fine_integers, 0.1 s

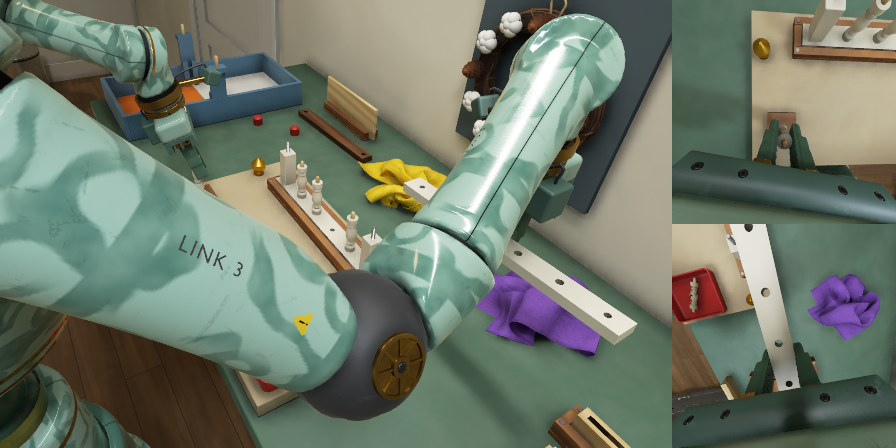R 492 -333 203, 0 2 -100, 98 -20 0, 27. L 404 167 94, 27 -12 -96, -40 -92 0, 16. Base. Camera 73 -492 561, 55 54 -63, 73 -68 5
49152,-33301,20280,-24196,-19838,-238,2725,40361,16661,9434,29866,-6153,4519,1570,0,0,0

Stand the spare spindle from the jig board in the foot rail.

49142,-33320,20301,-24199,-19838,-241,1714,40606,15605,12192,29863,-6153,4515,2,-4,7,1
